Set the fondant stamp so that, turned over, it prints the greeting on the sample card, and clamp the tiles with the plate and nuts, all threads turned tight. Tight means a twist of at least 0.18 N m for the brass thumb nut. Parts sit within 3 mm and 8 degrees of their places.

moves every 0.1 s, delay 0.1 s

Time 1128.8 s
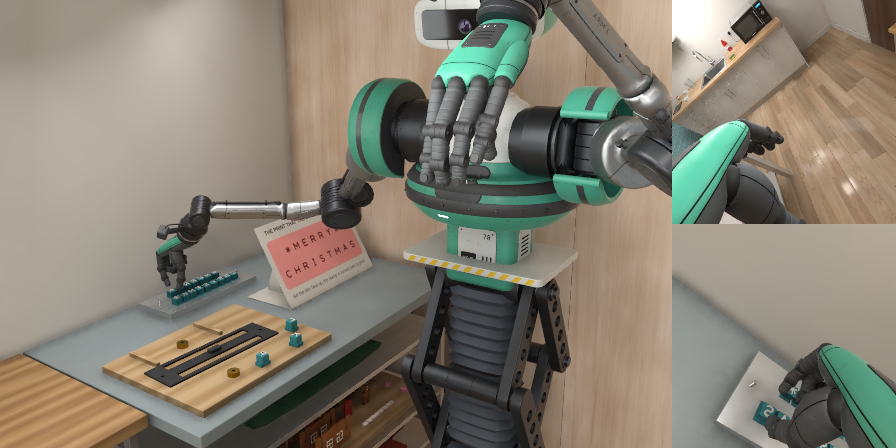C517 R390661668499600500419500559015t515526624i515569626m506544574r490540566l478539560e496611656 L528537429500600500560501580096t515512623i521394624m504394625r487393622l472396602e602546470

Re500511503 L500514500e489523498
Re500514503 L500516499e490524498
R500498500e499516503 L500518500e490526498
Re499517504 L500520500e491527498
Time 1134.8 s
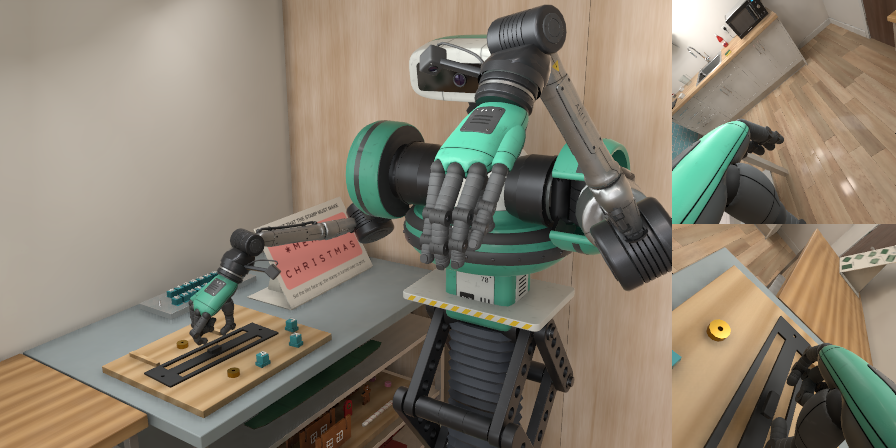C517 R426669601490599510435501424023t516520606i517574608m506544575r490540566l479539560e513624665 L528557429499600500560501580096t515512623i521394624m504394625r487393622l472396602e591575468

R500514499
R500516499
R500513500
R501511500
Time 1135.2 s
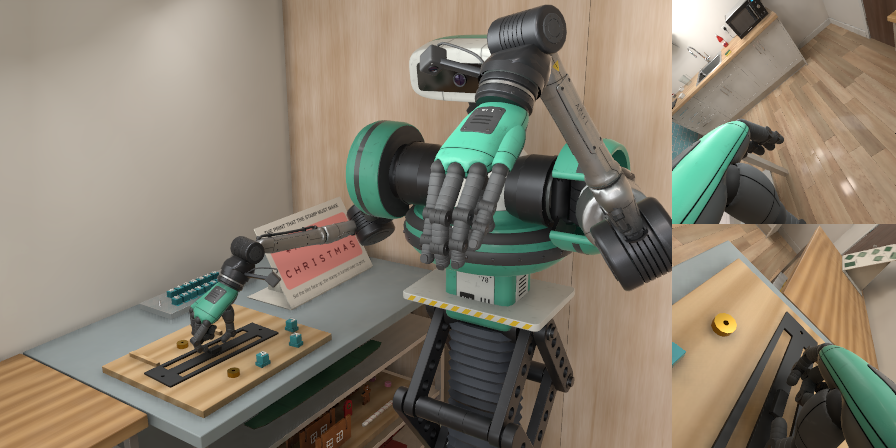C517 R426674601490599510435501424023t516520606i517574608m506544575r490540566l479539560e514625665 L528557429499600500560501580096t515512623i521394624m504394625r487393622l472396602e591575468

R501509500
hold
hold
hold
Rt501503500i500498501
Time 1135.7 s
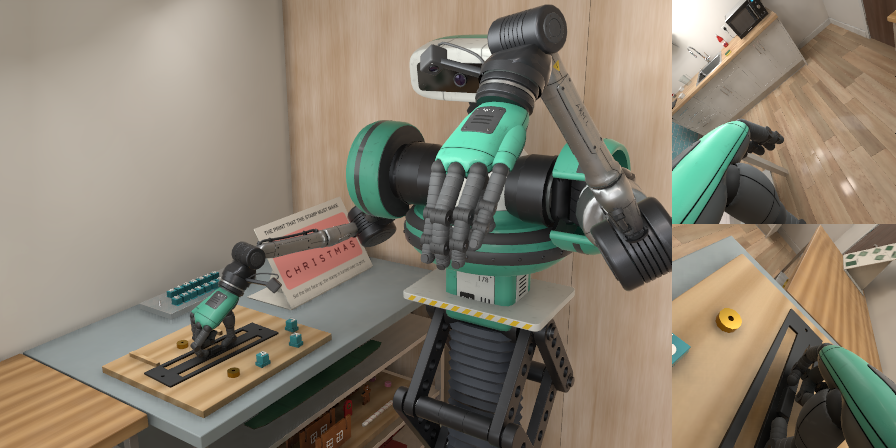C517 R426677601489599509435500424023t516520606i517573607m506544575r490540566l479539560e514626664 L528557429499600500560501580096t515512623i521394624m504394625r487393622l472396602e591575468

Rt501505500i500496501
hold
Ri500496501
Rt500498500i501496501
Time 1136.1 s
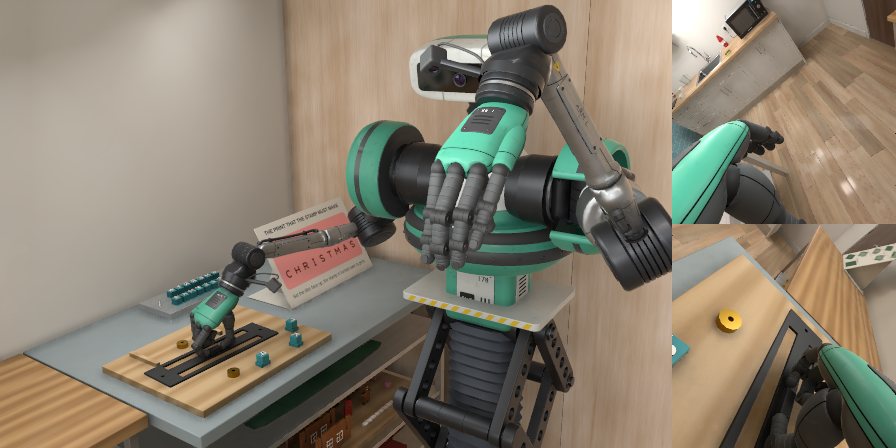C517 R426676601489599509435500424017t517524607i517570607m506544575r490540566l479539560e514626664 L528557429499600500560501580096t515512623i521394624m504394625r487393622l472396602e591575468

Rt500497500i501496501
Ri501496501
Rt500502499i500499500m500500499l500500499
Rt500507499i500497499m500500497r500500498l500500498
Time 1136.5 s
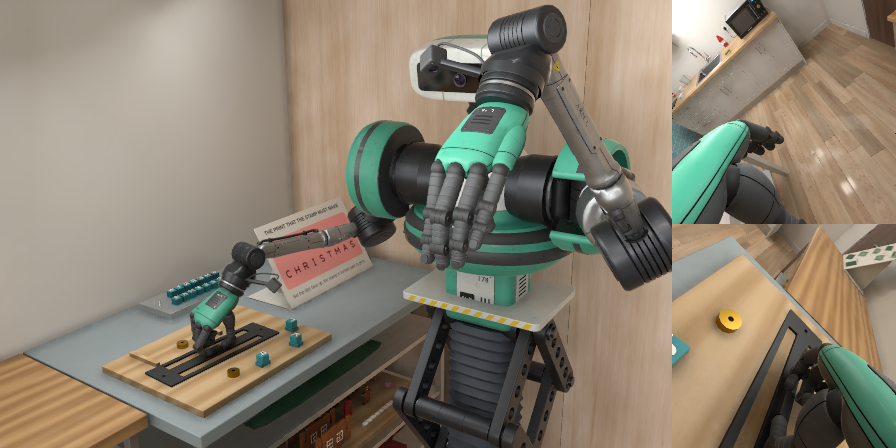C517 R426676601489599509435500424018t517522606i518565607m506544575r490540566l479539560e514626664 L528557429499600500560501580096t515512623i521394624m504394625r487393622l472396602e591575468

Rt501510497i501494497r500500497l501500497
R500502501m500500497r500500497
Rt501510497i501491497m500500497r500500497l501501497
Rt501509497m500500497r500500497 L499500500
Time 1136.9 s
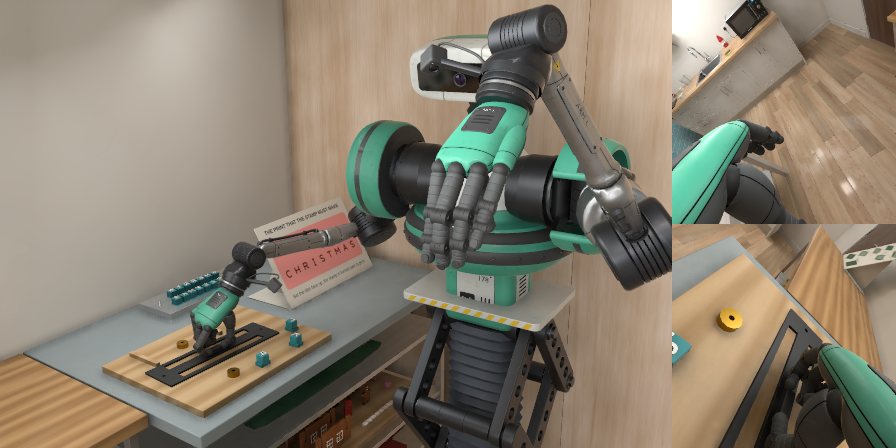C517 R426677601489599509435500424015t517525606i518566606m506544571r490540563l479539557e514626664 L528557429499600500560501580096t515512623i521394624m504394625r487393622l472396602e591575468

Ri501491497m500500497r500500497l500500498
Rm500500497r500500497l500500498
hold
R499498501m500500497r500501497l500501498
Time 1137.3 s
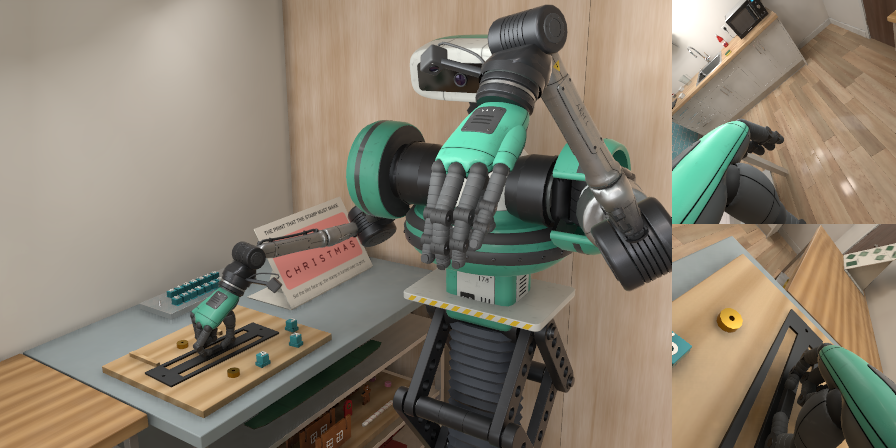C517 R426677601489599509435500424015t517525607i518566607m506544567r490540559l479540554e514625664 L528557429499600500560501580096t515512623i521394624m504394625r487393622l472396602e591575468

R499489501
R497479505m500500497l500501498
R492471512t500507497m500501498r499501499
R486473522499499500500t501508497i502490496l500501499
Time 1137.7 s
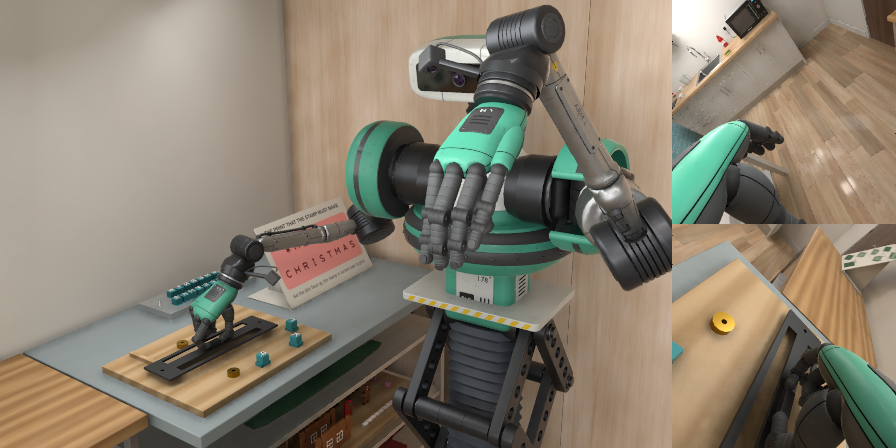C517 R426671602490599510435501424014t517526607i517566607m506544564r490541557l478541552e514624665 L528557429500600500560500580096t515512623i521394624m504394625r487393622l472396602e591575468

R481480532t500508497m500501499r499502499
R477489538e498502498
R476495539500499500500e497507495
R476498539
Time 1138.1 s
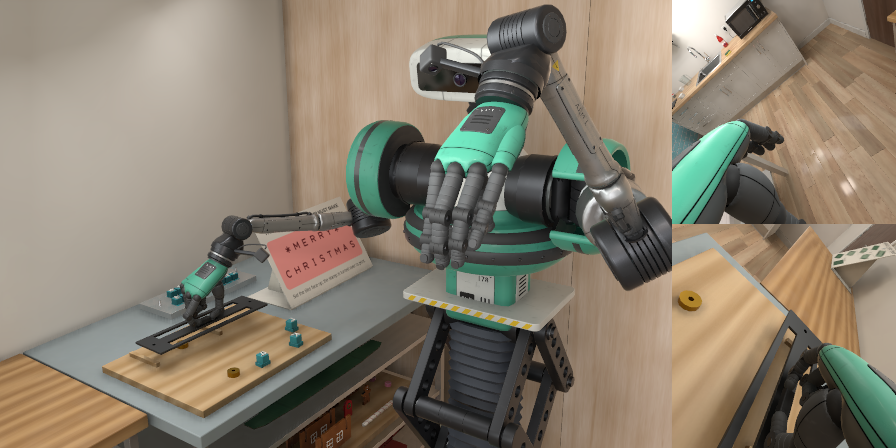C517 R418664615490599509436500423015t518526607i518566608m506545563r490543556l478542551e513622667 L528557429499600500560501580096t515512623i521394624m504394625r487393622l472396602e591575468

R476499540
R476498540
R477499540
R478499541500499500500
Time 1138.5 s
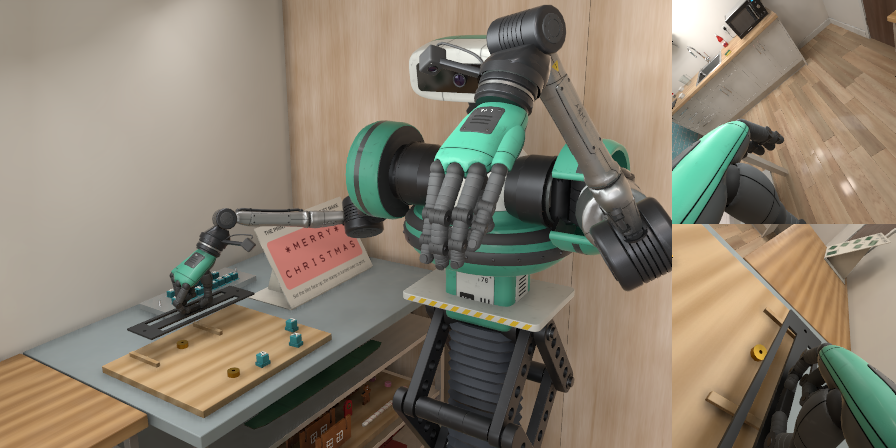C517 R409664632490599508437500423015t518526607i518566608m506545563r490543556l478542551e509622667 L528557429499600500560501580096t515512623i521394624m504394625r487393622l472396602e591575468

R479499541
R480498542
R481498542501499501500
R484498543
